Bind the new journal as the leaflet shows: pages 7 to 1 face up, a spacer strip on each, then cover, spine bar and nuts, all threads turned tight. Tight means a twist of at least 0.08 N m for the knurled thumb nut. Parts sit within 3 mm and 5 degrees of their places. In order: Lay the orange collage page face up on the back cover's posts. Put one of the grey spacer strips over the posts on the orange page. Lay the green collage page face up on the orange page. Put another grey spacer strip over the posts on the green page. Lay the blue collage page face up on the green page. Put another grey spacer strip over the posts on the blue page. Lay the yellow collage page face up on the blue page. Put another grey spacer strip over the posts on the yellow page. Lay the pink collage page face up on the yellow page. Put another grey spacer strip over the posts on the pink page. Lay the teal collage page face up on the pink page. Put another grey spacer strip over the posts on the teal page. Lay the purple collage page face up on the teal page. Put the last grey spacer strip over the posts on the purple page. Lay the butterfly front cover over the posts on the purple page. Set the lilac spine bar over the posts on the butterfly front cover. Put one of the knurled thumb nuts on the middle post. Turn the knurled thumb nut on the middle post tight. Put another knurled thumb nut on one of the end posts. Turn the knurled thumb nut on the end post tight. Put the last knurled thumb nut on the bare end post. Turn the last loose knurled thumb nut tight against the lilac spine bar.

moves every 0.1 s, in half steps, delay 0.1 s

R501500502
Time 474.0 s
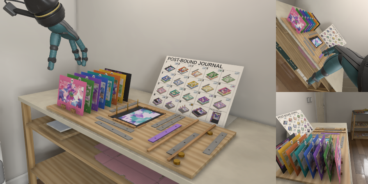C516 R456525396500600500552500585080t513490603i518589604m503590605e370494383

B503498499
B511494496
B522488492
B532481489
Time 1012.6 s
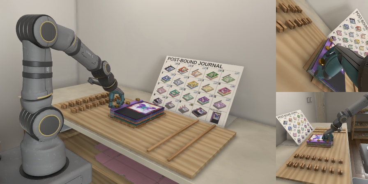C516 R480591497499600499563502577014t514521590i514558592m505537562e431506417

R505498504502422499500
R503498505502410499500
R502498506503396501500
R502496506504380500500
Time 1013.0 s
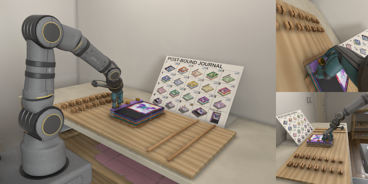C516 R480591497499600498524502597014t514521590i514558592m505537562e434507417

R502496506504368500500
R500498504504360500500
R499498503503358501500
R500500500501356502500
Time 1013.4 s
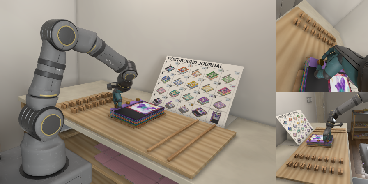C516 R480590498501600499454501589014t514521590i514558592m505537562e442509426

R499500498499356503500
R501502497499358503500
R501500497499358503500
R499500498498358501500
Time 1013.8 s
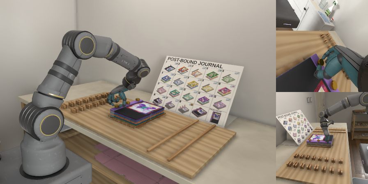C516 R480590498501600500404501529014t514521590i514558592m505537562e454516439

R499500498498364501500
R499500498498398501500
hold
hold
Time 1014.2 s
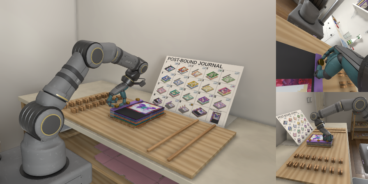C516 R480590498500600500406500466014t514521590i514558592m505537562e459525449

R502500499500492500500
hold
hold
hold
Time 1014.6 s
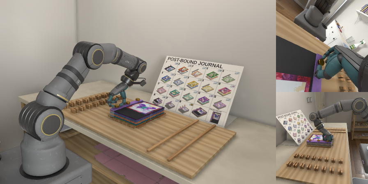C516 R480590498500600500410500456014t514521590i514558592m505537562e459526450

R500498500500502500500t501505501i501494500
R499498498500506500500
R499498498500510500500t500504500
R502498499500518500500t500502498i501497498e493494497
R500500500500552500500t501510495i502490494m500500498
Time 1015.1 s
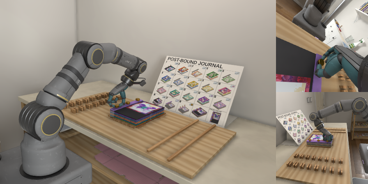C516 R480590498500600500409500459009t514523591i515554592m505537562e459526450

R501500502500592500500t502517491i503484489m500500497
R503498501500622500500t501514494i502487493
R503498501500636500500t501513494m500500497
R504498500500640500500t501514494
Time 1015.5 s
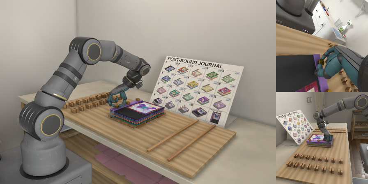C516 R480590498500600500400500496008t515524590i516553591m505537560e457522445

R504498500500642500500t501515493i503486492m500500497
R503498498500644500500t501516492i503484491
R503498498501644502500i503484492m500500497
R503498498501642502500i502485492
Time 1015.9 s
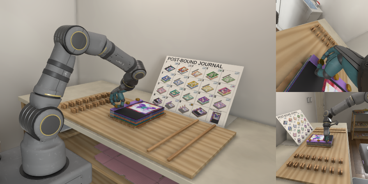C516 R480590498501600499434501575008t515524590i516553591m506537556e449513434

R502500496500640500500t502515493m500500498
R501500494500632500500t502514493i500486493m500501498
R498500494500620500500t504513494i496488494
R500500496502602499500t505511495
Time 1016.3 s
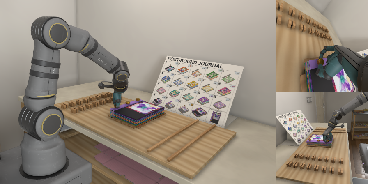C516 R481591498499600498505502600005t512526590i524550591m506538553e438507422

R500498500503588498500t505509496i494490494
R501496502503578498500t504507497i498490494
R501496502502574499500t502506498i499491496
R502496499501574497500t501505498i501492496
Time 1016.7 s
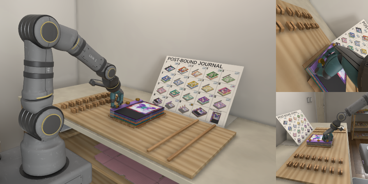C516 R480591498499600499553501585007t516526590i515553592m506538553e432506416

R502498499499582498500
R502498499501592497500i501493496
R503496498500608496500i501492496
R503496498500622496500t501506498i502490496
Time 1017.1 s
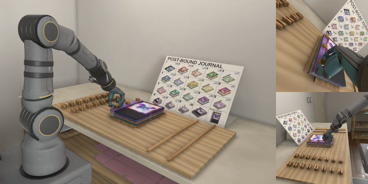C516 R480591497497600499585503553007t516526589i515553592m506538553e431507418

R502496499498634494500t500508497i502488494
R502496499498640494500t500509497
R502496499497642495500
R501496497498642497500t500509497i502490495
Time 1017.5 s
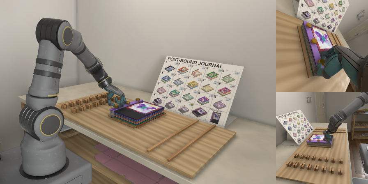C516 R480591498499600500598501483007t517525590i515553592m506538553e438509428

R499498498499642498500t500508497
R499498498499642498500i502491495
R497498499499642498500t500507497
R497498499497638499500i501492496
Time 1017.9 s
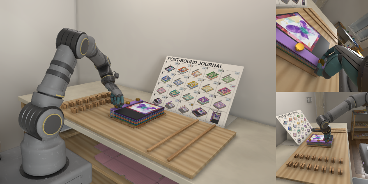C516 R480591498499600501557501418007t516525590i515552592m506538553e447516443

R499498498497602499500
R499498498t499506498
R499498498498524501500
R499498498500508500500t499505498i501494496
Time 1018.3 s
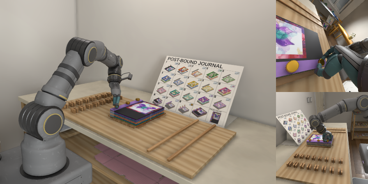C516 R480591498500600500507500400008t516525590i515552592m506538553e452523451

hold
Rt500506497i502493496
Rt500507497i502492496
Rt500508497
Ri501491495
hold
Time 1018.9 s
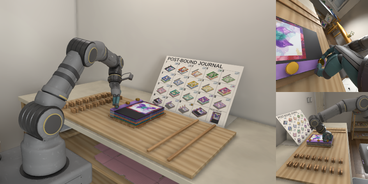C516 R480591498500600500504500400008t516525590i516552592m506538553e453524452

R499498498500496500500t500505499i501495498
R499496498500490500500t500501500i501499500
R499496498500466500500t500499500i500501500
R499498498502428499500t500498500i500502500e482472471
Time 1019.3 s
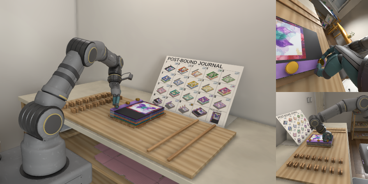C516 R480590497500600500507500400009t517524591i516553592m506538553e453524452

R501498497502392499500t499497500i500502499
R502498499500368500500t499497500i500502499
R504498500500360500500i500503500
R503498501499356498500t499500499i499503500m500499502
